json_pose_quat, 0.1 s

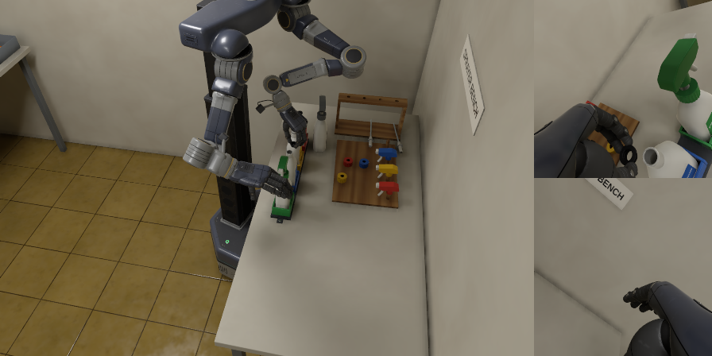R 382 -502 411, 39 15 -91, 85 31 42, 96, tips 15 -12 123, 21 106 124, 4 106 125, -13 107 122, -28 104 102. L 240 -85 229, 0 1 -100, -98 19 0, 19, tips 15 -30 124, 24 -64 125, 6 -63 125, -10 -42 56, -22 -41 51. Base. Camera 821 -1241 1331, -37 60 -71, 87 50 -3
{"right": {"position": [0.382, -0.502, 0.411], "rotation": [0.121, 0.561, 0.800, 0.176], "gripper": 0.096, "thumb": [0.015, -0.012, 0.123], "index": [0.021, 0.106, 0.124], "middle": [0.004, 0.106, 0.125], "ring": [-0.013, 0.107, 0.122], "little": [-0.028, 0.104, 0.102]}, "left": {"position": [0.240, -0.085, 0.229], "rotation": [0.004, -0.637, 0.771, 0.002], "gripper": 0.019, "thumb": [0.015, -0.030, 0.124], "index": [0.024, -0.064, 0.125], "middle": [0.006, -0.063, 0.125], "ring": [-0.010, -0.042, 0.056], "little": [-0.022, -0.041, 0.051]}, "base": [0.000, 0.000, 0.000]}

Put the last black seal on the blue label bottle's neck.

{"left": {"position": [0.232, -0.101, 0.228], "rotation": [0.002, -0.613, 0.790, 0.001], "gripper": 0.004, "thumb": [0.016, -0.043, 0.120], "index": [0.022, -0.057, 0.123], "middle": [0.006, -0.058, 0.122], "ring": [-0.011, -0.042, 0.056], "little": [-0.021, -0.041, 0.051]}}
